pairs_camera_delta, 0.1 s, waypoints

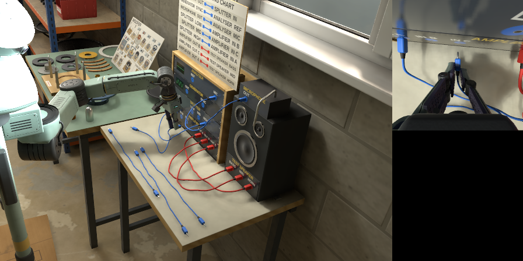R -94 -25 1751, 12 77 62, 57 46 -68, 11. Base. Camera 954, 7 -85 -52

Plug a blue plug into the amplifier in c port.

position x=-1 y=-20 z=-14 rotation rx=+0.8 ry=+3.9 rz=+1.1 grip=-11 | base forward=+0 left=+0 turn_left=+0.0
